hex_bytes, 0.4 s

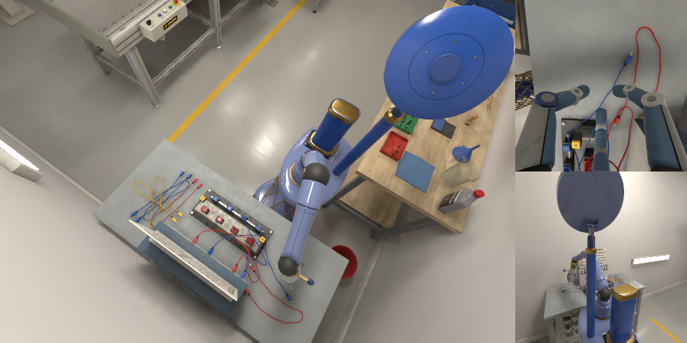R 231 1132 -16, 23 97 -13, -85 13 -51, 40, tips 0 -28 146, 24 14 147, -24 14 147. Base. Camera 1315, 7 92 38, 100 -7 0

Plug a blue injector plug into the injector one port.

8758738F2879939B0AB77800800800800800800800800800800800800
